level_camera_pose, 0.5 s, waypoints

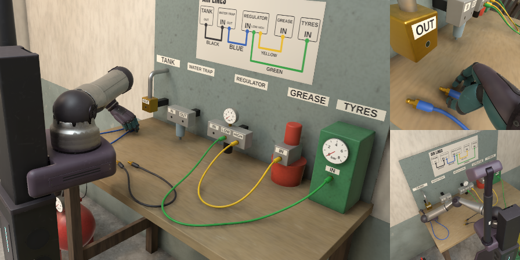R -254 669 1693, 23 91 35, 82 1 -57, 15, tips 15 26 124, 16 68 125, 6 43 74, -10 40 66, -22 39 60. Base. Camera 684, 2 36 93, 100 -6 0
R437667673523591535582501443015t500500500i500500500m500500500r500500500l500500500 B500500500

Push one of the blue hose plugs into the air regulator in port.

R437668673524591535582500443006t500506500i500493500m500499500
